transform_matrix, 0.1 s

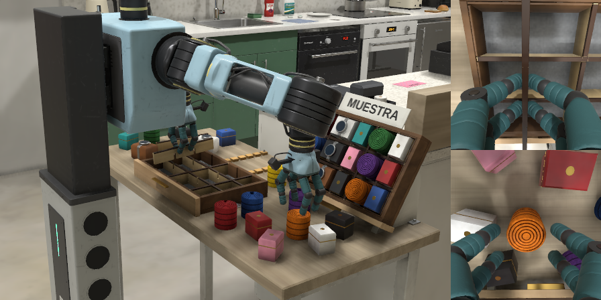R 331 -273 87, 0 0 -100, 0 100 0, 55, tips 19 -36 131, 19 35 131, -19 35 131, -19 -35 131. L 303 220 90, 5 -2 -100, 0 -100 2, 0, tips 19 7 130, 19 -8 131, -19 -8 131, -19 7 131. Base. Camera -555 -1282 662, 53 79 -32, 83 -55 1
right matrix: -1.000 0.000 -0.002 0.331 0.000 1.000 0.000 -0.273 0.002 0.000 -1.000 0.087; gripper: 0.055; thumb: 0.019 -0.036 0.131; index: 0.019 0.035 0.131; middle: -0.019 0.035 0.131; ring: -0.019 -0.035 0.131
left matrix: 0.999 0.000 0.050 0.303 0.001 -1.000 -0.018 0.220 0.050 0.018 -0.999 0.090; gripper: 0.000; thumb: 0.019 0.007 0.130; index: 0.019 -0.008 0.131; middle: -0.019 -0.008 0.131; ring: -0.019 0.007 0.131
base: 0.000 0.000 0.000

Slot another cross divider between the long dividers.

right matrix: -1.000 0.000 -0.002 0.331 0.000 1.000 -0.001 -0.273 0.002 -0.001 -1.000 0.087; index: 0.019 0.036 0.131; middle: -0.019 0.036 0.131; ring: -0.019 -0.036 0.131
left matrix: 0.999 0.000 0.041 0.304 0.001 -1.000 -0.013 0.220 0.041 0.013 -0.999 0.088; thumb: 0.019 -0.016 0.115; index: 0.019 0.030 0.100; middle: -0.019 0.030 0.100; ring: -0.019 -0.030 0.100
